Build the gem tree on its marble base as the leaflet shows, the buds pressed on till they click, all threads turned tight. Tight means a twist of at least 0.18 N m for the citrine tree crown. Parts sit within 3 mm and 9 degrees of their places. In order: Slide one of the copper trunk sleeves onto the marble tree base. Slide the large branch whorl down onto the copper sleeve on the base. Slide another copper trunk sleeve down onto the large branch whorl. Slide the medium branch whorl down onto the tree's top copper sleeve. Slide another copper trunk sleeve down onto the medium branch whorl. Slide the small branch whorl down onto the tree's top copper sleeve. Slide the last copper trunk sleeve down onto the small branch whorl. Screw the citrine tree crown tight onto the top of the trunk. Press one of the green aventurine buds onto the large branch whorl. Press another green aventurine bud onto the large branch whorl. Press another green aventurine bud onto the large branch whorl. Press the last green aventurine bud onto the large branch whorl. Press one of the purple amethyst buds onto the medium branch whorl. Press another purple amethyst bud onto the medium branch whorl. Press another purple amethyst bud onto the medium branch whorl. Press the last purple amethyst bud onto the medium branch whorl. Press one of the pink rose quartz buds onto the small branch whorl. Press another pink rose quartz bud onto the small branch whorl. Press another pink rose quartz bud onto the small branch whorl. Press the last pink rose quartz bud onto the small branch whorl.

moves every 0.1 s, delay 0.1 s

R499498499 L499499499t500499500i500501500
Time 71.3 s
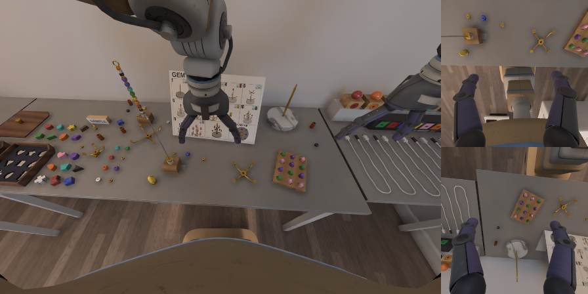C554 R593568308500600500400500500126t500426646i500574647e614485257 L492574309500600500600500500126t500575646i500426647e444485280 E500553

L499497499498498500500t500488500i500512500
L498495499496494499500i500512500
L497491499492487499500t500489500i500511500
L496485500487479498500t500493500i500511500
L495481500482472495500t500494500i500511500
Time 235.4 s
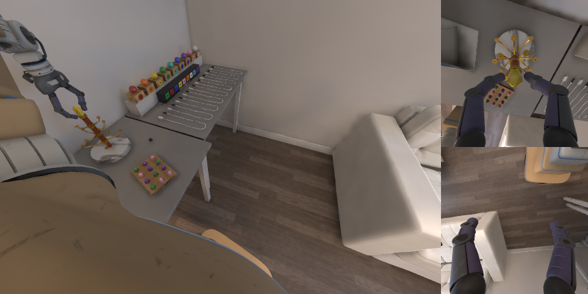C551 R621569245500600500415500553126t500426646i500574647e613486191 L363585364500600500491500600033t500525646i500475646e402500316 E532550

L501498499500449501500
L501498498500450501500
L500498499500449500500
L500498499500450500500e493504497
L500498499500450500500
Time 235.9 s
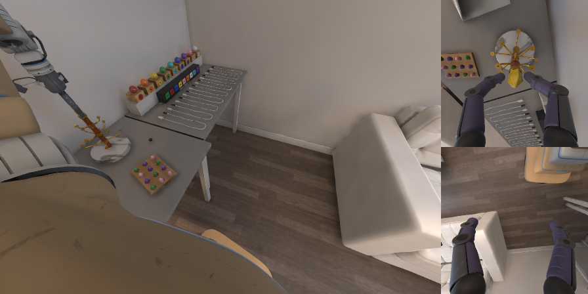C551 R621569245500600500415500553126t500426646i500574647e613486191 L363585364500600500409500541033t500525646i500475646e400500314 E532550

L500498498500450500500
L500498498500450501500
L501498498500450500500e502500502
L501498498500449500500
L500498498500448500500e501501502
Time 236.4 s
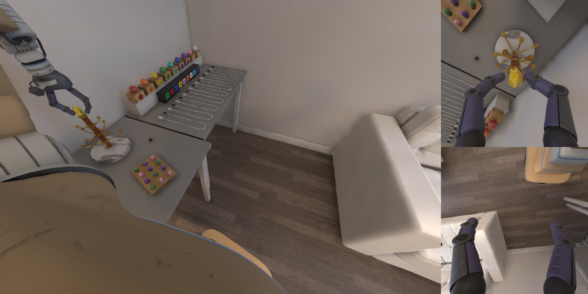C551 R621569245500600500415500553126t500426646i500574647e613486191 L363585364500600500409500458033t500525646i500475646e399500314 E532550

L500498499500448500500
L500498498500453500500e501501502
L501499498500471500500
L501498498
L500498498
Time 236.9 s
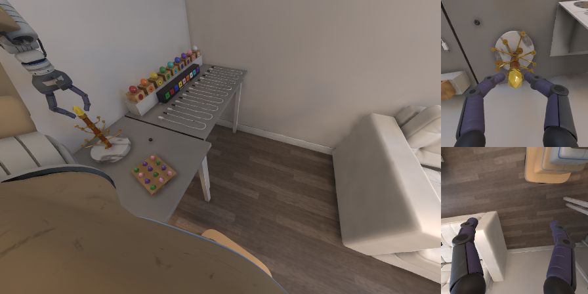C551 R621569245500600500415500553126t500426646i500574647e613486191 L363585364500600500453500412033t500525646i500475646e399500314 E532550

L500498498500500500500
Lt500496500i500505500
hold
hold
Lt500496500i500505500
Li500505500
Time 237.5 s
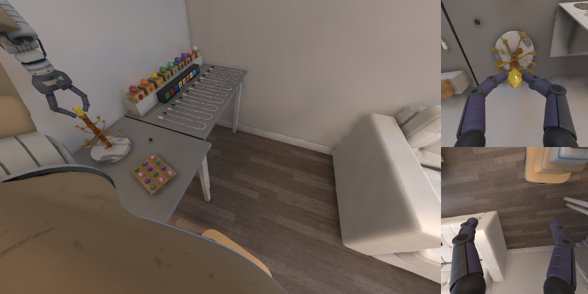C551 R621569245500600500415500553126t500426646i500574647e613486191 L363585364500600500453500412024t500521645i500480646e399501314 E532550

Lt500496500
Lt500501500i500501500
Lt500489496i500517493
Lt500478490i500532483
Lt500470484i500542473
L500498498500503500500
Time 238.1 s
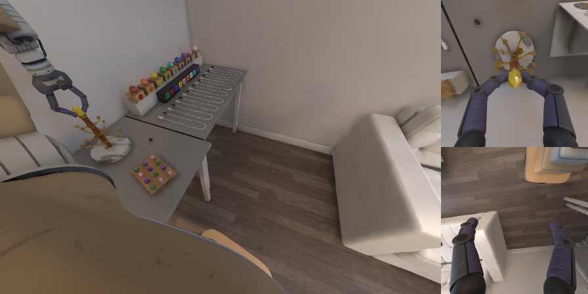C551 R621569245500600500415500553126t500426646i500574647e613486191 L363585364500600500453500412015t500517645i500485646e399501314 E532550

L500498499500521500500t500471484i500541473
L500498499500540500500
L500498499501550500500
L500498499501550500500
L501498499500550500500
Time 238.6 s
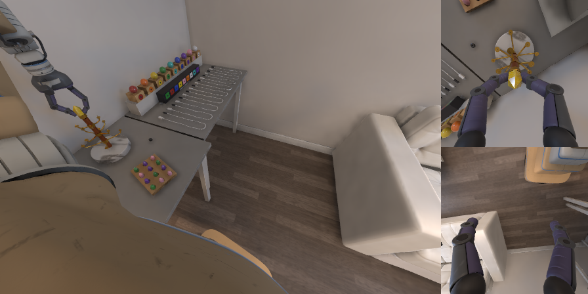C551 R621569245500600500415500553126t500426646i500574647e613486191 L363585364500600500408500461015t500517645i500485646e401499314 E532550

L501498499500552500500
L501498499500551500500
L501498499500550500500
L501498500500550500500
L502498500500551500500
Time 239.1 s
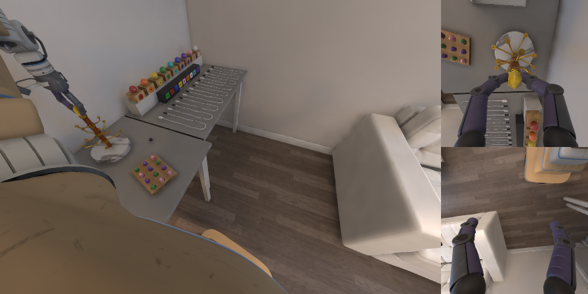C551 R621569245500600500415500553126t500426646i500574647e613486191 L363585364500600499421500561015t500517645i500485646e403500317 E532550

L502498499501552499500
L502498499501550499500
L502498499500551500500
L503498499500551500500
L503498499500550500500
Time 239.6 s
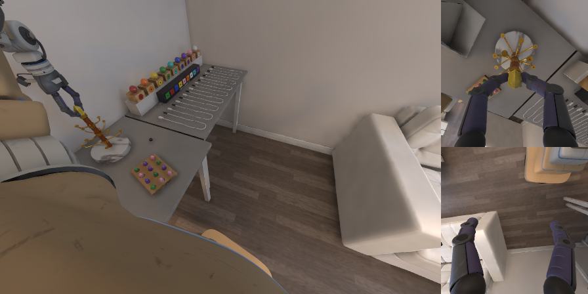C551 R621569245500600500415500553126t500426646i500574647e613486191 L363585364499600500495500600015t500517645i500485646e404502319 E532550

L502498499500551499500
L502498498500551499500
L502498498500551499500
L503498498500552500500
L502498498501551500500
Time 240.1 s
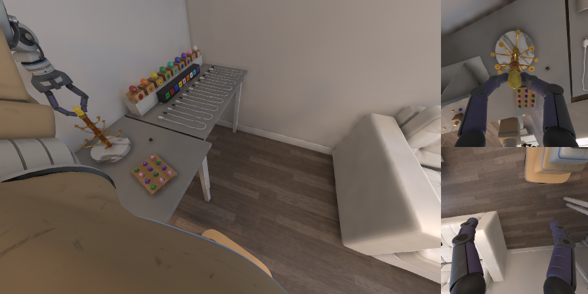C551 R622569245500600500415500553126t500426646i500574647e613487191 L363585364499600500579501561015t500516645i500485646e403507321 E532550

L502498497500551499500
L502498497500551499500e494509500
L502498497500551499500e497504500
L502498497500546500500e498502500
L502498497500529500500
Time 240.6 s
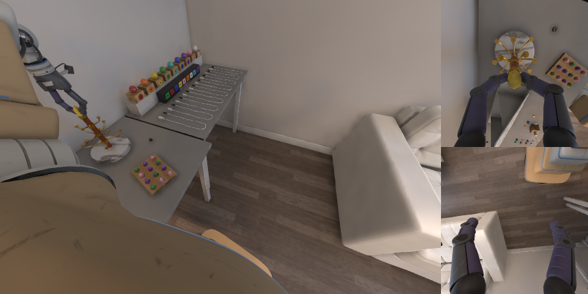C551 R622570245500600500415500553126t500426646i500574647e613487190 L363586364500600500596500473015t500516645i500484646e401511321 E532550

L501498497500511500500
L501498497
hold
Lt500479490i500534482
Lt500493497i500513495
Lt500501500i500499500
Lt500503500i500498500
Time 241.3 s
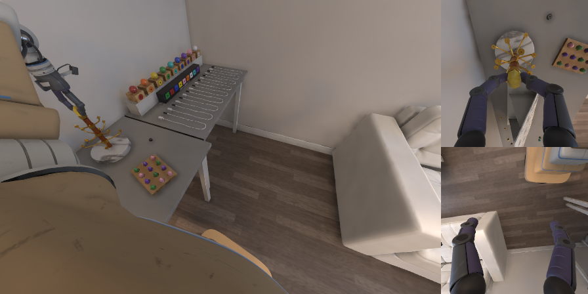C551 R621570245500600500415500553126t500426646i500574647e613487190 L363586364500600500593500463018t500517645i500482647e401511321 E532550

Lt500505500i500497500
Lt500508501i500495500
Lt500505501i500494499
Lt500503501i500496500
L500498499500496500500
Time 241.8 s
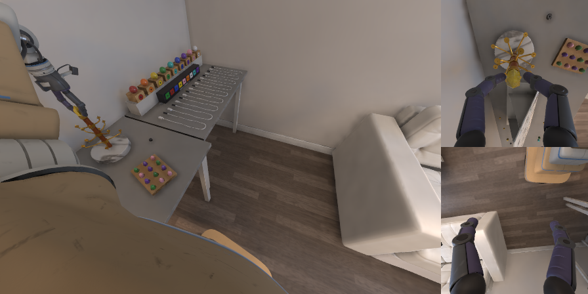C551 R621570245500600500415500553126t500426646i500574647e613487191 L363586364500600500593500464032t500524646i500475646e400511321 E532550

L500498499500479500500
L500498498501460500500i500501500
L501498498501451500500i500501500
L501498498500449500500
L501498498500449500500
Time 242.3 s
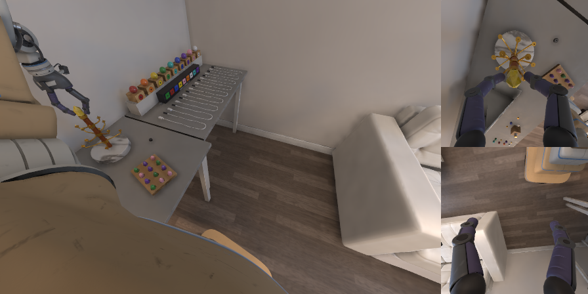C551 R621570245500600500415500553126t500426646i500574647e613487191 L363586364500600500591500542032t500525646i500476647e402507320 E532550

L500498499500450500500
L500498499500450500500
L500498499500450501500
L501498498500450501500
L501498498500449500500
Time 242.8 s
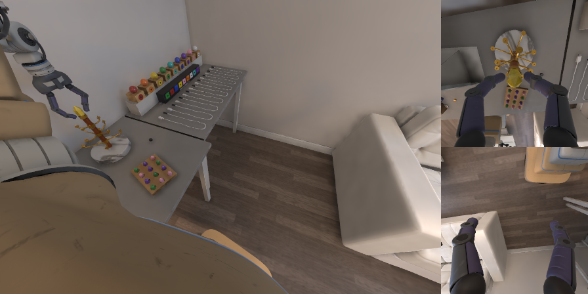C551 R621570245500600500415500553126t500426646i500574647e613487191 L363586364500600500528500596032t500525646i500476647e404502319 E532550

L500498499500449500500
L500498499500450501500
L500498499500450501500
L501498498500449500500
L501498498500448500500
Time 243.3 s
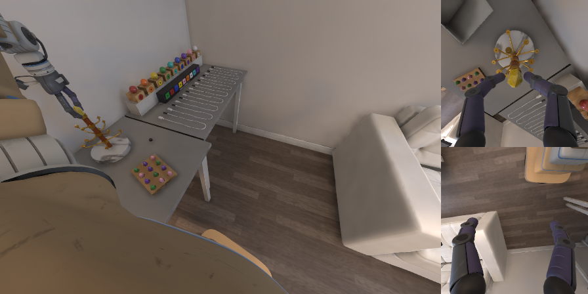C551 R621570245500600500415500553126t500426646i500574647e613487191 L363586364500600500430500572032t500525646i500476647e403500316 E532550

L500498498500449500500
L500498499500450500500
L500498499500450501500
L500499499500450501500
L501499498500449500500
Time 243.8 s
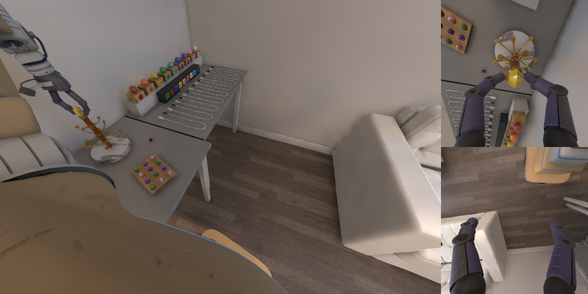C551 R621570245500600500415500553126t500426646i500574647e613487191 L363586364500600500401500484032t500525646i500476647e401499314 E532550

L500498498500449500500
L500498499500449500500
L501498499500450500500
L501498498500453500500
L500498498500470500500
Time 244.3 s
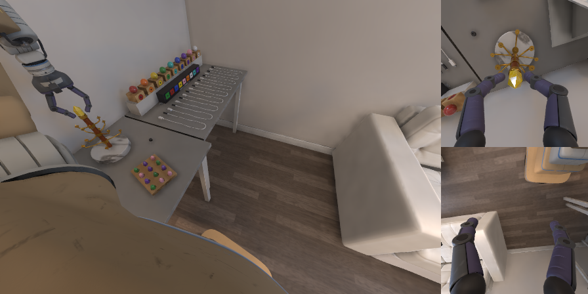C551 R621570245500600500415500553126t500426646i500574647e613487191 L363586364500600500447500415032t500525646i500476647e398501314 E532550

Le503499501
L501498499500499500500
L501498498
hold
Lt500495500i500505500
hold
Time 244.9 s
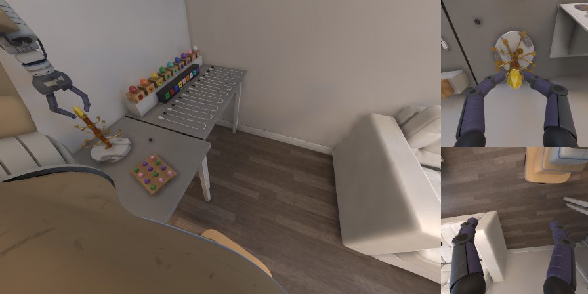C551 R621569245500600500415500553126t500426646i500574647e613486191 L363586364500600500454500411032t500524646i500476647e399500314 E532550

Lt500495500i500505500
Lt500495500i500505500
Lt500501500i500505500
Lt500494498i500509497
Lt500482492i500525488
Lt500471485i500538477
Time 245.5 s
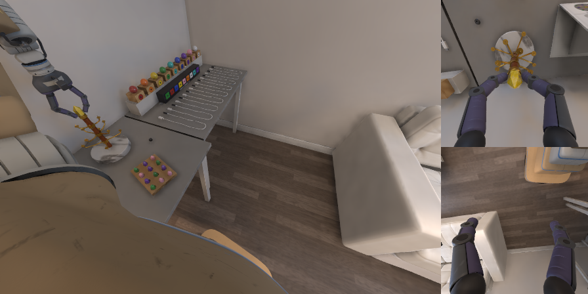C551 R621570245500600500415500553126t500426646i500574647e613486191 L363586364500600500454500411020t500519646i500483646e399501314 E532550

L500498498500504500500t500469483i500541473
L500497499500521500500i500541474
L500497499501541501500
L500497500501550500500
L500497500500552500500
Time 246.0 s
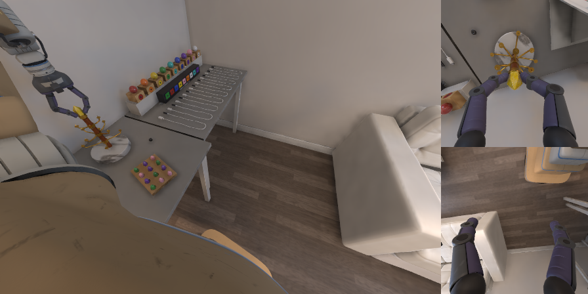C551 R621569245500600500415500553126t500426646i500574647e613486191 L363586364500600500423500436017t500517645i500484645e400500314 E532550

L500497500500553500500
L500497501501552500500
L501497501501553500500
L501497501501552500500
L502497501501552500500
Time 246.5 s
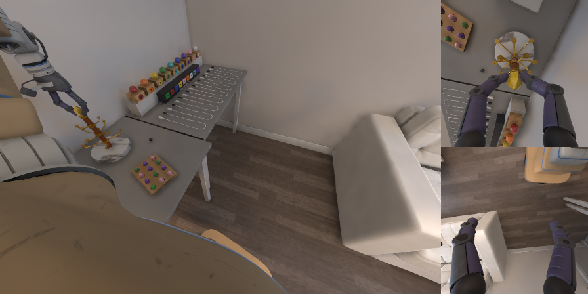C551 R621569245500600500415500553126t500426646i500574647e613486191 L363586364500600499407500536017t500517645i500484645e403500317 E532550

L502497501501552500500
L503497500500552500500
L503497500500554500500
L503497500500552499500
L503497499500553499500
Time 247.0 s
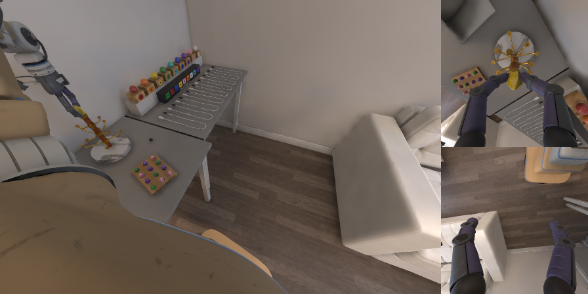C551 R622570245500600500415500553126t500426646i500574647e613487191 L363586364499600499476500597017t500517645i500484645e404502319 E532550

L503498499500553499500
L503498498500553499500
L503497498501552499500
L503498498500552499500
L503498497500553500500e496509502
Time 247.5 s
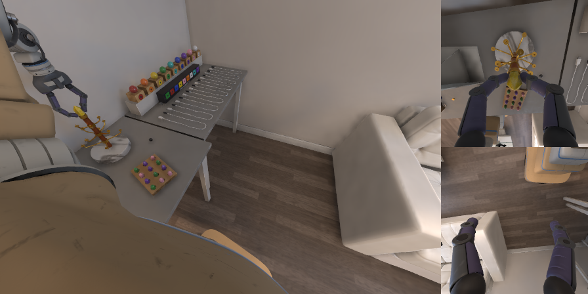C551 R622569245500600500415500553126t500426646i500574647e613487191 L363586364500600500560500580017t500517645i500484645e403508321 E532550

L503497497500553500500
L503497496500553499500
L502498496500552499500e493508499
L501498496500552500500e497503500
L502497495500548500500e499501500
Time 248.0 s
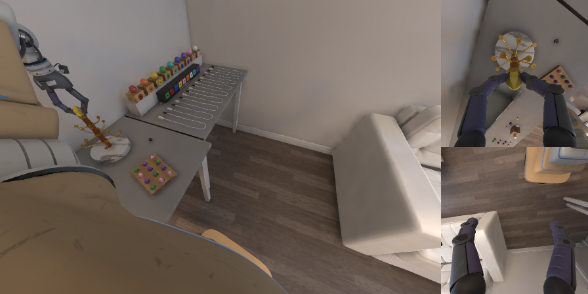C551 R621569245500600500415500553126t500426646i500574647e613486190 L363586365500600500600500496016t500517645i500483645e401511321 E532550

L501497495499531500500e499500499
L501497496499511500500
hold
hold
Lt500478490i500533483
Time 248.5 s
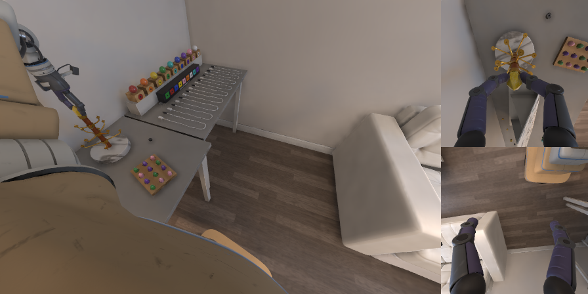C551 R621569245500600500415500553126t500426646i500574647e613486190 L363586364500600500592500460018t500517645i500483646e401510321 E532550

Lt500492497i500512496
Lt500501500i500499500
L500498496t500503500i500498500
Lt500504500i500497500
Li500498499
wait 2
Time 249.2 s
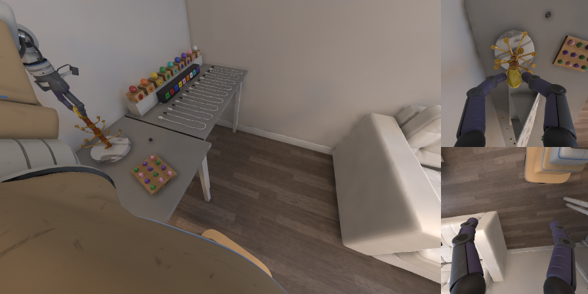C551 R621569245500600500415500553126t500426646i500574647e613486191 L363586364500600500592500460026t500522645i500478646e401511321 E532550

L501498498500497500500t500501500i500499500
L501498498500479500500t500502501i500498501
L500498498501459500500
L500498498501449500500t500502501
L501498498500447500500i500499500
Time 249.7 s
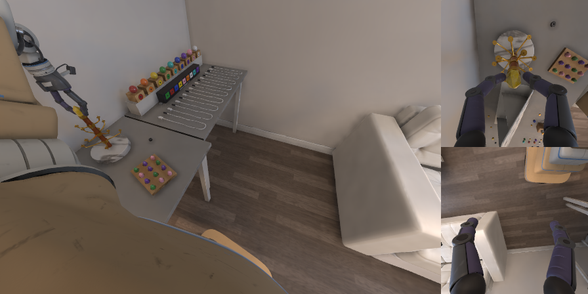C551 R621569245500600500415500553126t500426646i500574647e613486191 L363586364500600500599500510030t500524646i500477646e402507321 E532550

L501498499500449500500t500501500i500499500
L500498499500449500500
L500498499500448501500
L500498498500448501500
L501498498500449500500
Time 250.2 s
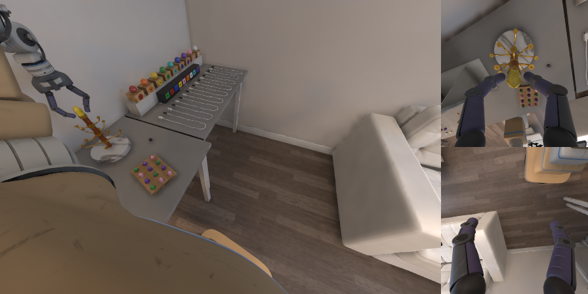C551 R621569245500600500415500553126t500426646i500574647e613486191 L363586364500600500548500588032t500525646i500476646e403503319 E532550

L500498499500448500500
L500498499500448501500
L501498499500448501500
L501498499500448500500
L500497498500448500500
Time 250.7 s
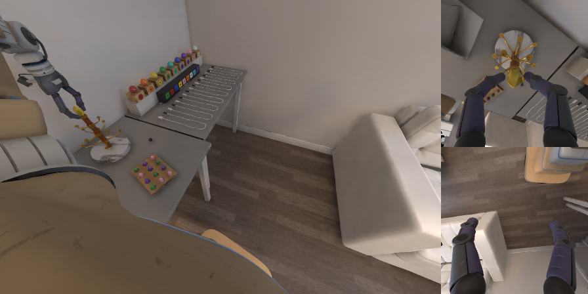C551 R621569245500600500415500553126t500426646i500574647e612486191 L363586364500600500454500589032t500525646i500476646e403500316 E532550

L500498498500449501500
L500498499500449501500
L501498499500449500500
L501498498500448500500
L500499498500448500500
